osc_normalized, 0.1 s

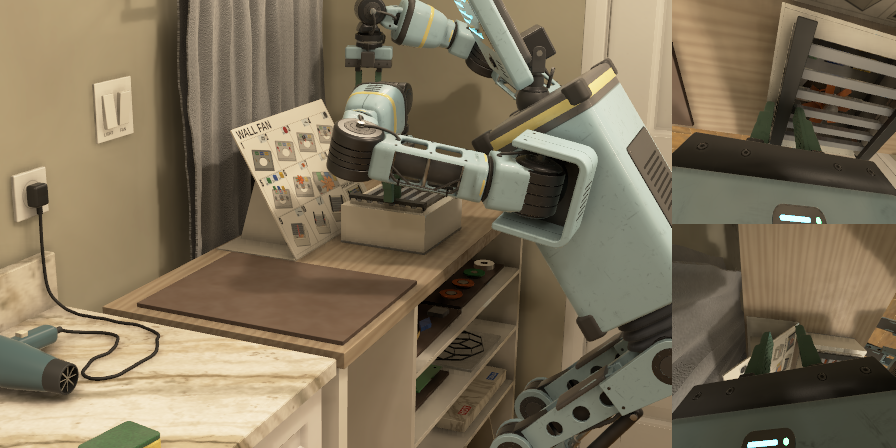R 611 -265 266, 1 0 -100, -96 -29 -1, 32. L 427 56 116, -1 -1 -100, -9 -100 1, 28. Base. Camera -333 2147 706, 38 -88 -28, -92 -39 0

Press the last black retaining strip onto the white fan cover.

[0.000, 0.000, 0.000, 0.000, 0.000, 0.000, 0.41, -0.004, 0.013, 0.086, 0.000, 0.000, 0.000, 0.50, 0.000, 0.000, 0.000]
